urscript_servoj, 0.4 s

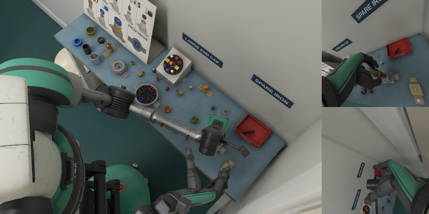R joints 17 13 -20 139 22 -82 110, 436 -10 378, 34 92 -22, 80 -40 -44, 96, tips 15 -12 123, 21 106 124, 4 106 125, -13 107 122, -28 104 102. L joints 36 10 -39 84 -10 -108 88, 527 149 107, 1 0 -100, -48 -88 0, 33, tips 15 -23 124, 24 -70 125, 7 -71 125, -10 -40 66, -22 -39 60. Torso joints 390. Base. Camera 320 -202 1166, 2 41 -91, 99 -11 -3
servoj([0.2962, 0.2319, -0.3489, 2.4260, 0.3910, -1.4393, 1.9272]) # right
rq_move(0) # right
set_thumb([0.015, -0.012, 0.123]) # right
set_index([0.021, 0.106, 0.124]) # right
set_middle([0.004, 0.106, 0.125]) # right
set_ring([-0.013, 0.107, 0.122]) # right
set_little([-0.028, 0.104, 0.102]) # right
servoj([0.6232, 0.1733, -0.6796, 1.4631, -0.1693, -1.8788, 1.5402]) # left
rq_move(168) # left
set_thumb([0.015, -0.023, 0.124]) # left
set_index([0.024, -0.070, 0.125]) # left
set_middle([0.007, -0.071, 0.125]) # left
set_ring([-0.010, -0.040, 0.066]) # left
set_little([-0.022, -0.039, 0.060]) # left
set_torso([0.390])
set_base([0.000, 0.000, 0.0000])

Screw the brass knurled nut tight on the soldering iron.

servoj([0.2966, 0.2318, -0.3499, 2.4267, 0.3901, -1.4402, 1.9277]) # right
servoj([0.6242, 0.1734, -0.6805, 1.4627, -0.1687, -1.8800, 1.5365]) # left
rq_move(188) # left
set_thumb([0.015, -0.027, 0.124]) # left
set_index([0.024, -0.066, 0.125]) # left
set_middle([0.007, -0.066, 0.125]) # left
set_ring([-0.010, -0.040, 0.065]) # left
set_little([-0.021, -0.039, 0.060]) # left
set_base([0.000, 0.000, -0.0001])
